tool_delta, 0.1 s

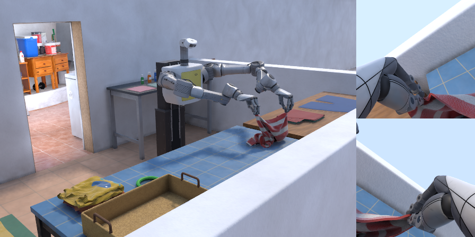R 471 583 2091, 36 86 -37, 60 -52 -61, 0, tips 17 42 135, 26 53 135, 7 55 136, -11 51 131. L 697 607 2220, 15 98 -10, -80 18 57, 0, tips 17 -43 134, 25 -55 136, 3 -55 135, -11 -51 131. Base. Camera 810, -1 28 96, 100 3 0

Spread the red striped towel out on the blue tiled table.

R483521477503500499500t505540479i492478489m499488494r500500500 L503502463504501505500t505463480i494523489m502512494r500499500 B500500500
